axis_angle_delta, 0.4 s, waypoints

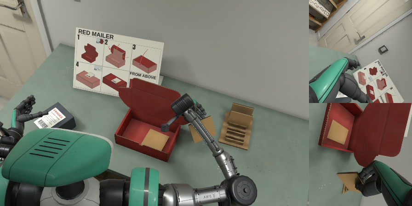R 423 -395 211, -7 -67 -74, 83 37 -41, 2, tips 16 37 124, 22 55 126, 4 54 125, -13 52 122, -28 51 109. L 467 240 222, 69 -72 -1, -72 -68 14, 96, tips 15 12 123, 21 -106 124, 4 -106 125, -13 -107 122, -28 -104 102. Base. Camera -342 -224 1280, 63 0 -78, 4 -100 3

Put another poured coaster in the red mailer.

right position: 0.0 6.3 -1.9; rotation: -0.23 0.50 0.83 18.5; gripper: 0.0; thumb: 0.1 2.2 -0.9; index: -0.2 -1.4 -0.6; middle: 0.0 -0.4 -0.2; ring: 0.1 -0.3 -0.1
left position: 0.0 0.0 0.0
base: 0.0 0.0 0.0
